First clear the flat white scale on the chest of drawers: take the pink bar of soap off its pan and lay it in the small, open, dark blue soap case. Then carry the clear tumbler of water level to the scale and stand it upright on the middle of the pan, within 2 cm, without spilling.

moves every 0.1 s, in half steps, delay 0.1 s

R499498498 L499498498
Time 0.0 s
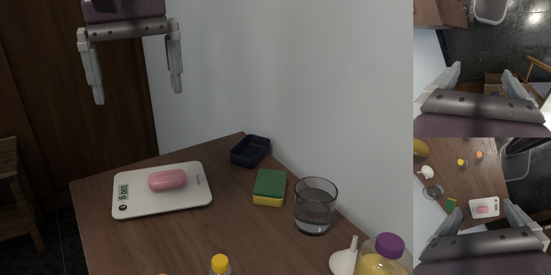C531 R471551362500600499403500477094e424444351 L350559424500600501403500477094e332459372

R498504504502504499500
R498512510502510499500
R498520520503520497500
R500530528505528496500
R501538536506532498500
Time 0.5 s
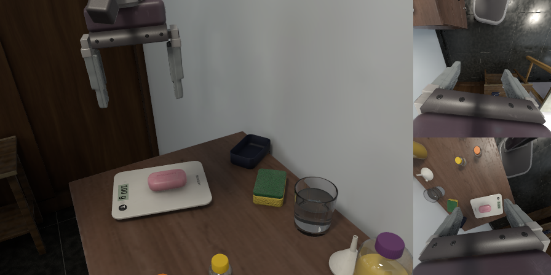C531 R472554366501600501401502488094e426444352 L350558424500600500403500477094e332459372

R500540538507534497500
R499540540506536495500
R498540538506536495500 L496500498
R500540538507534497500
R500540538507536497500
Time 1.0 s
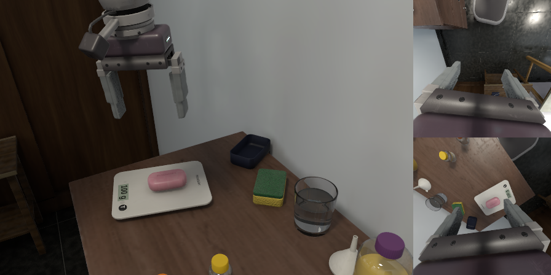C531 R472566376506600505402505520094e434449358 L350559424500600500403500477094e332459372

R500540538506536495500
R500540538506534495500
R500540538506534495500
R500540538509536495500
R502540537509536495500
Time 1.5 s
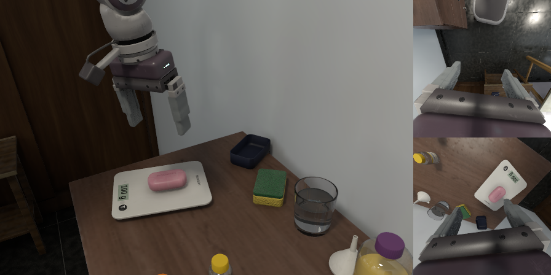C531 R473578387511599507414506551094e442455368 L350559424500600500403500477094e332459372

R500540538506536495500e501542530 Le500498500
R499540540506536495500e478552518 Le501498502
R498540538506536495500e472558510 Le501498502
R499540537507536497500
R501538536507534497500
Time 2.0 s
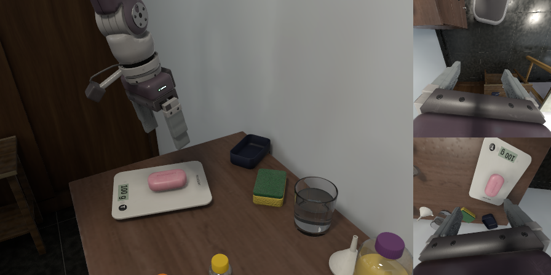C531 R473589398518598508437506577094e441468375 L350559424500600500403500477094e332458373

R501540533506534495500 L500498497
R500538528506536495500
R499538521509536495500
R500538516509536495500
R500532510506532495500
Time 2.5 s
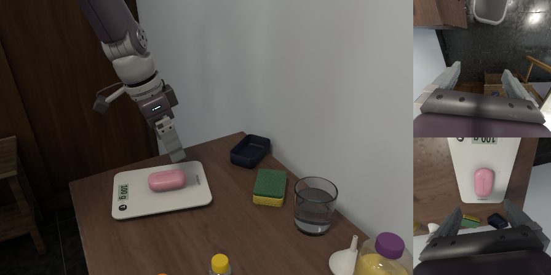C531 R474601406524597506465502594094e436483377 L350559424500600500403500477094e332458373

R501524504505524496500e498532507
R500514500504516499500e506512511
R500506500e506504508
Re501502502
hold
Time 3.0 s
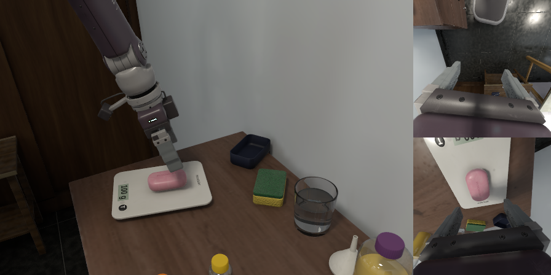C531 R474606408527596505481500598094e435490379 L350559424500600500403500477094e332458373

hold
hold
hold
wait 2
R496496495
hold
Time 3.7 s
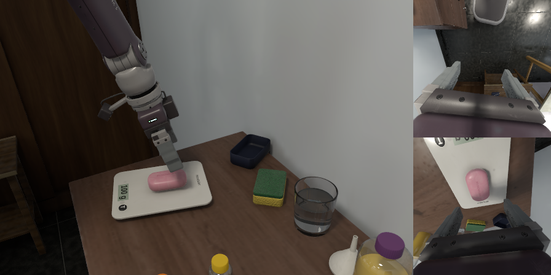C531 R474606408527596505481500598094e435490379 L350559424500600500403500477094e332458373

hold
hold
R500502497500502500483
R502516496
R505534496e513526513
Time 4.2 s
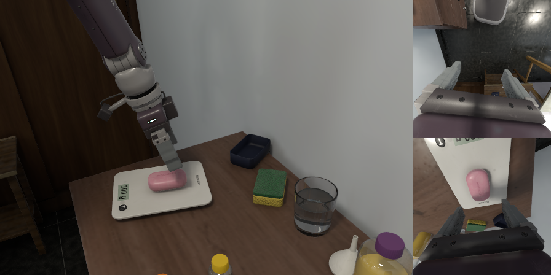C531 R474607407527596505482500598077e435490378 L350559424500600500403500477094e332458373

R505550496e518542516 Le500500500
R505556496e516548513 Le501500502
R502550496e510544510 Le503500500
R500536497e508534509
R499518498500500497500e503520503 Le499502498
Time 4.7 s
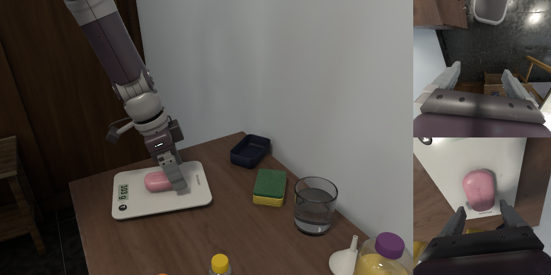C531 R476620407527596504482500598077e439501382 L350559424500600500403500477094e332458373

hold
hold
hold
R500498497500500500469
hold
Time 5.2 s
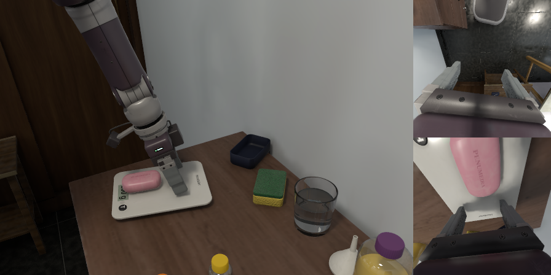C531 R476622407528596505482500598077e439503382 L350559424500600500403500477094e332458373

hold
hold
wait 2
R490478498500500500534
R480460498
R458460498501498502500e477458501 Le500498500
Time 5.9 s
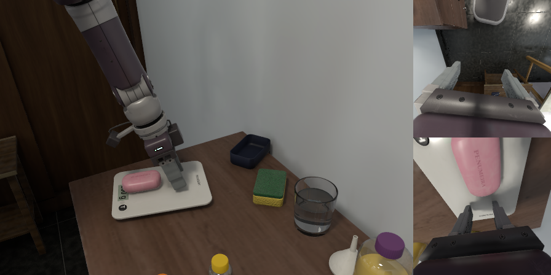C531 R475620407528596504482501598052e439502382 L350559424500600500403500477094e332459373

R439470498501496502500e471464503 Le503500503
R439484498e468478502
R453496497500498500500e476494502
R473500499e488498502
R489500499e497498503
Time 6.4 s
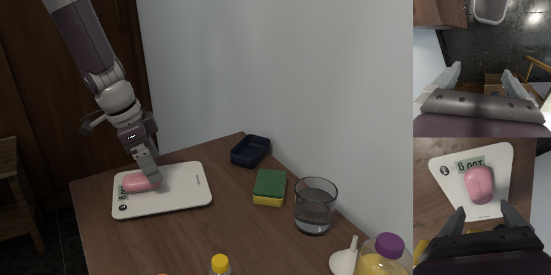C531 R463614407527596506480500598080e431494382 L350559424500600500403500477094e332458373

R496498498e501498502
Re503498500
hold
hold
R497514497500498500500
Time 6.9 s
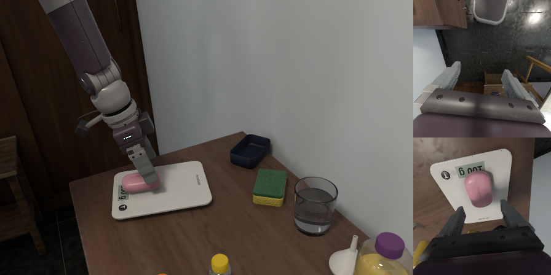C531 R461614407527596506480500598080e431494382 L350559424500600500403500477094e332458373

R497528497500496500500e508528506
R499532498e510526512
R499528498
R497516497
hold
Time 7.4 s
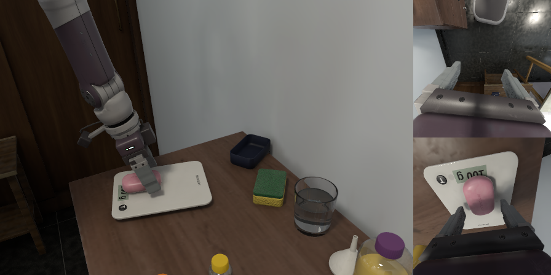C531 R461621407527596506478500598080e432500384 L350559424500600500403500477094e332459373

hold
hold
R500498497500500500467
hold
R499498498
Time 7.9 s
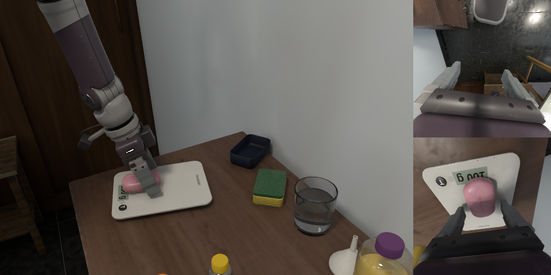C531 R461621407527596506478500598077e432501384 L350559424500600500403500477094e332459373

hold
R499498498500500500492
hold
hold
R499498498501500502504
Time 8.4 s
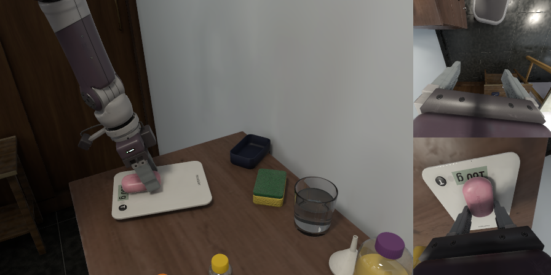C531 R461622407527596506478500598051e432500384 L350559424500600500403500477094e332459373

hold
hold
hold
hold
R503478500500498503500
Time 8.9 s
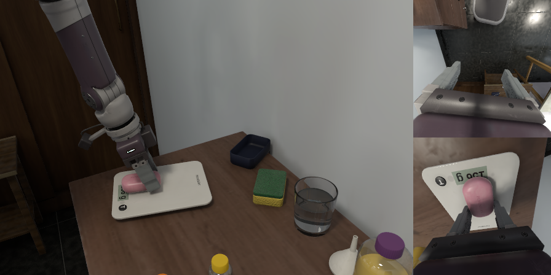C531 R461622407526596506478500598051e432500384 L350559424500600500403500477094e332459373

R512458506501496504500
R535456518503488503500
R558466530506478501500
R577476541509470498500
R588484545511468494500
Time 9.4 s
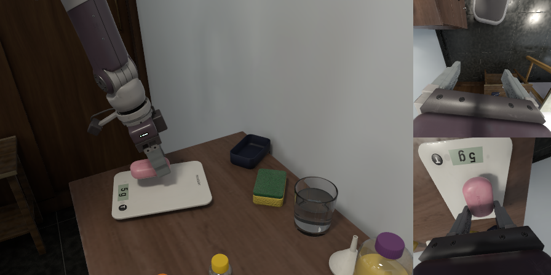C531 R468614411523597510469497595051e439493386 L350559424500600500403500477094e332459373

R589486546514468489500
R583486546516468485500
R579484544516470482500
R574484540516472479500
R573484539518474478500
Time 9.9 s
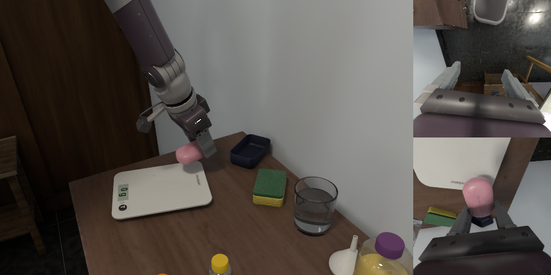C531 R492611424526592529442491581051e450497384 L350559424500600500403500477094e332458372

R569484537517476476500
R566484537518478475500e490568469 Le501500502
R561486533518478475500e489574470 Le501498502
R555484530518480475500e497568477 Le501498502
R551484528518482475500e504558486 Le500500503
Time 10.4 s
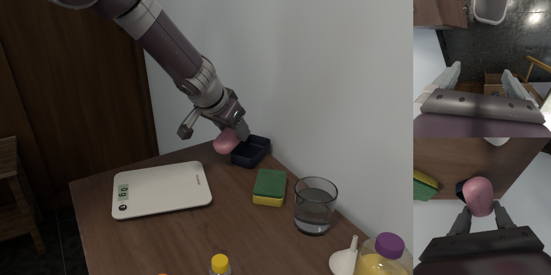C531 R510608434536580549424495564051e450513377 L350559424500600500403500477094e332458373

R538486521515486480500
R523490512510490487500
R509494505
R503494500
R499494498502500499500
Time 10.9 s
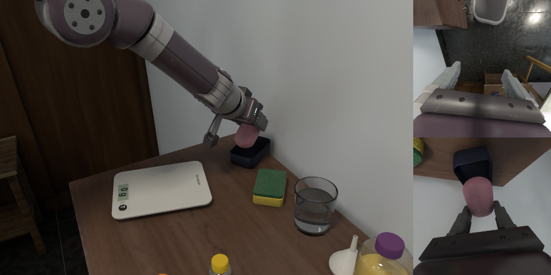C531 R520606439540568561416500555051e451523375 L350559424500600500403500477094e332458373

hold
hold
hold
R499514498e512506508
R502534499498500501500e520518512 Le500500500
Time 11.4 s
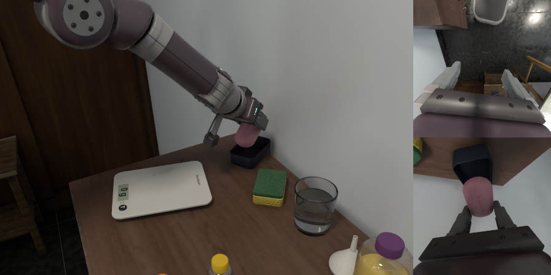C531 R520606439540568561416500555051e451523375 L350559424500600500403500477094e332458373

R502542499e516530510 Le500500500
R500542497e511532507 Le500500500
R497532497e511524507
R496520495
R496508495
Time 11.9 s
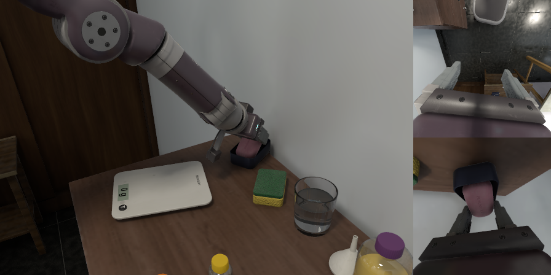C531 R521617440540568561416500554051e455529377 L350559424500600500403500477094e332458373

R499500496500500500511
hold
R499498498
hold
hold
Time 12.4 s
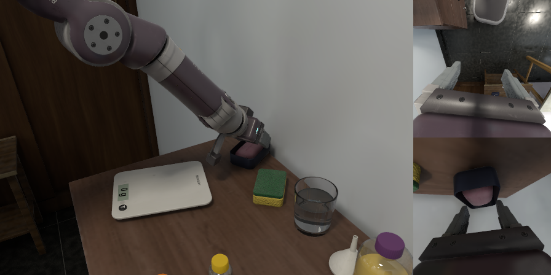C531 R521618440540569561416500554062e455530377 L350559424500600500403500477094e332458373

hold
R499480496498500501500
R500462487497500503500
R496448467491498505500e516424497 Le500500503
R490448446488498507529
R485458422485498510500
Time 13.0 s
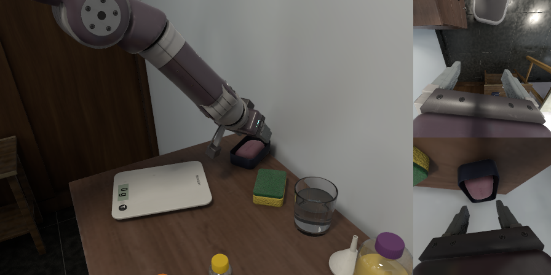C531 R520612436538571559416500554062e456521377 L350559424500600500403500477094e332458373

R480474403482498512500
R482482396480498511500
R489484395480498511500
R504484394480498514500
R522484397480498514500
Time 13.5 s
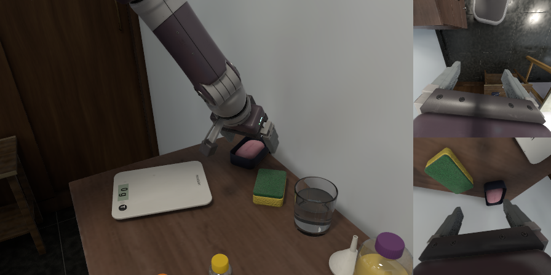C531 R517605412530583547415501553091e460502369 L350559424500600500403500477094e332458373

R542484406482498512500
R557484418482498512500e557482475 Le500500500
R569484426480498511500
R574484432482498510500
R569486442485498507500
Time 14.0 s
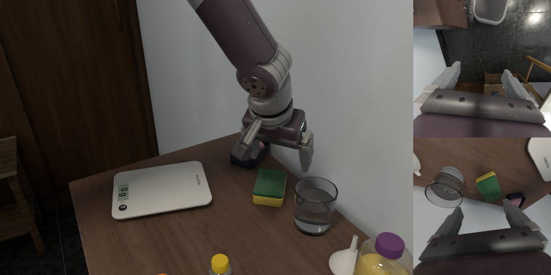C531 R529600389519592533414500551091e474494361 L350559424500600500403500477094e332458373

R558488450488500507500
R536500465491500505500
R519510479491500502500
R507508489
hold
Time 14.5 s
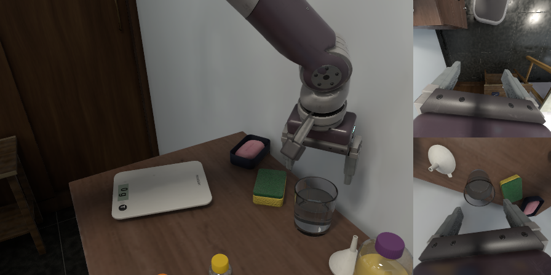C531 R542600378513596523413500550091e481500357 L350559424500600500403500477094e332458373

R499498498500500500500
hold
hold
R495512497
R492528494
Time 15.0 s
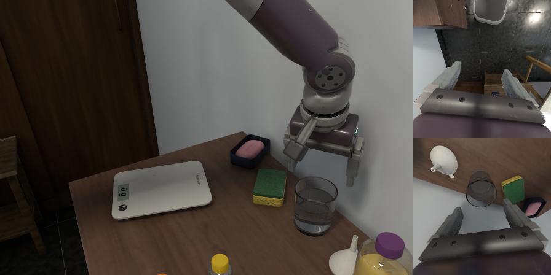C531 R543600377513597523413500550091e482501357 L350559424500600500403500477094e332458373

R493540495
R495546497
R497550497
R499548498499502498500
R499540498
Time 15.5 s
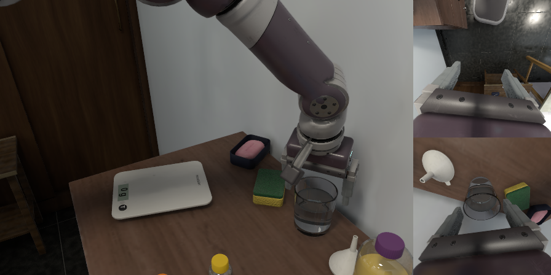C531 R542612377513597523413500550091e483509357 L350559424500600500403500477094e332458373

R499530498
R499514498
hold
hold
R497498500500500500478
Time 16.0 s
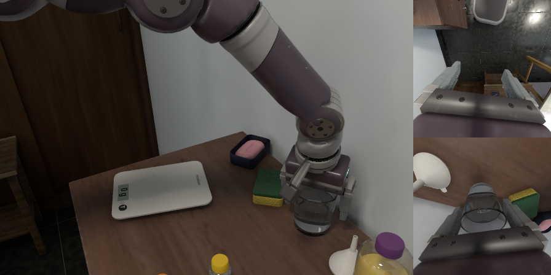C531 R542619377513597522414500550091e484515357 L350559424500600500403500477094e332458373

hold
hold
hold
hold
hold
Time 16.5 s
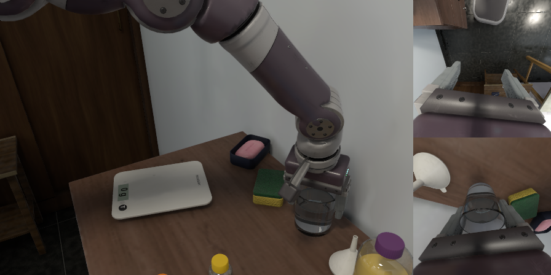C531 R542619377513597522414500550077e484515357 L350559424500600500403500477094e332458373

R496482498500500500490
R493464501
R485444504
R471438508
R457444514
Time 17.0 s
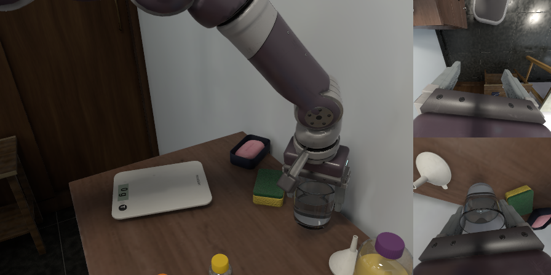C531 R541613377513597522414500550077e483509358 L351559424500600500403500477094e332458373

R444460520
R429478530
R417490534
R408494536
R404494537
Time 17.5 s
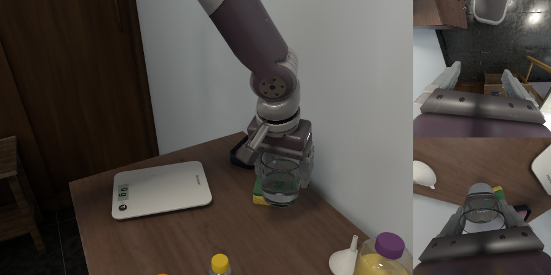C531 R525605384514597522414501550077e476493362 L350559424500600500403500477094e332458373

R405494536
R404496537
R404496537
R404496537
R405496536501498502500
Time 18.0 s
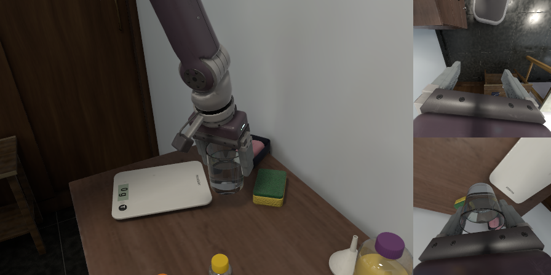C531 R500605395514597522414501550077e463486370 L350559424500600500403500477094e332458373

R407496535
R417498531
R427500528
R442510521
R457520514
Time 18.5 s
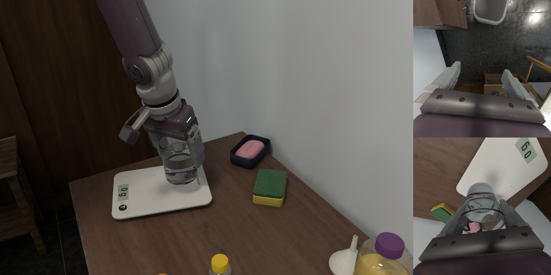C531 R477605404513597522413501550077e447486375 L350559424500600500403500477094e332458373

R476524509
R487522503
R494512499
hold
hold
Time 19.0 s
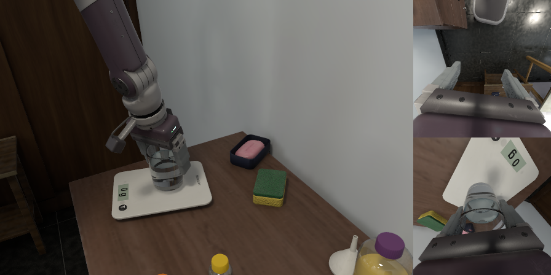C531 R471612407513597523413500550077e443492377 L350559424500600500403500477094e332458373

R497494497
R497496497
R497500497
R497504497
R499506498
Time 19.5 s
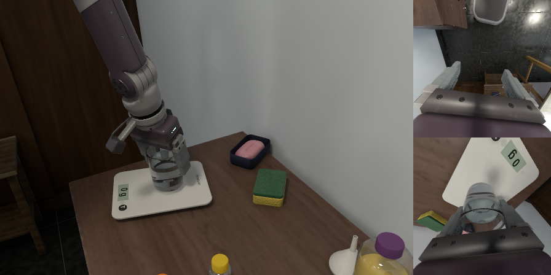C531 R471612407513597523413500550077e443492377 L350559424500600500403500477094e332458373

R499506498
R497506497
R499504498
R497494497
hold
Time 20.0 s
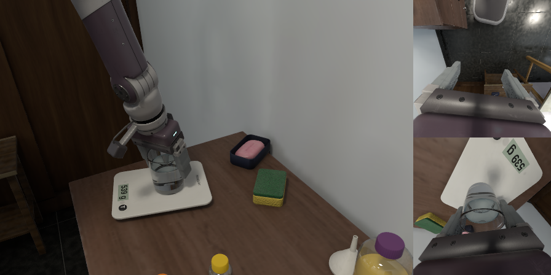C531 R471615407513597523413500550077e443495377 L350559424500600500403500477094e332458373

hold
R497496497
hold
hold
R497498497500500500516
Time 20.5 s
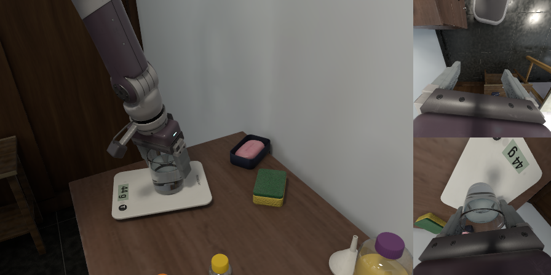C531 R471615407513597523413500550077e443494377 L350559424500600500403500477094e332458373

hold
hold
hold
R496484495
R494466492500502500500
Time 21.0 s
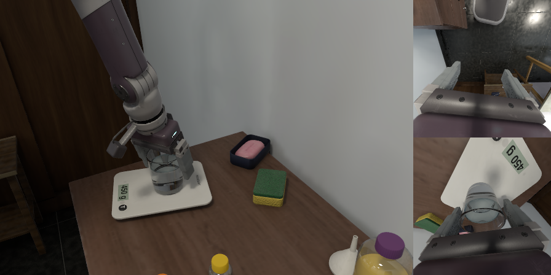C531 R471615407513597522413500550093e443494377 L350559424500600500403500477094e332458373

R494450489
R491438486
R490434485
R491438486
R493450488
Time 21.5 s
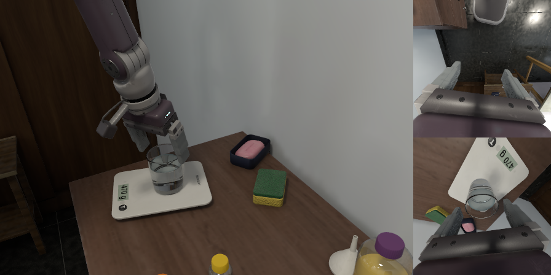C531 R469601405513596523414500550093e440481375 L350559424500600500403500477094e332458373

R495466491
R498482494
hold
hold
hold
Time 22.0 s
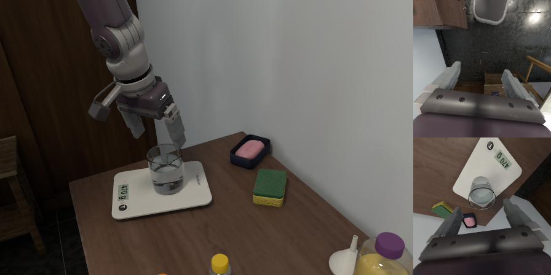C531 R469593403513597522414500551093e440473373 L350559424500600500403500477094e332458373

hold
hold
hold
hold
hold
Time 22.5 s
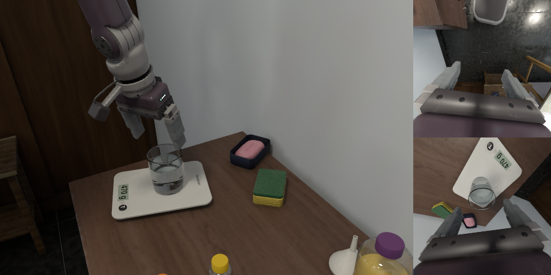C531 R468593403513597522414500551093e440473373 L350559424500600500403500477094e332458373

hold
hold
hold
hold
hold
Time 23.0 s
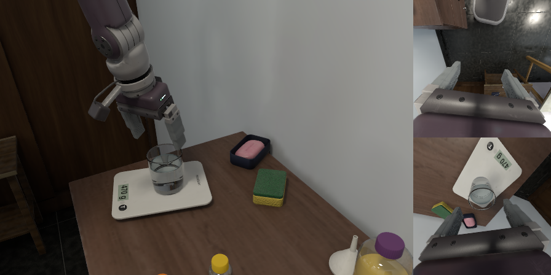C531 R468593403513597522414500551093e440473373 L350559424500600500403500477094e332458373

done
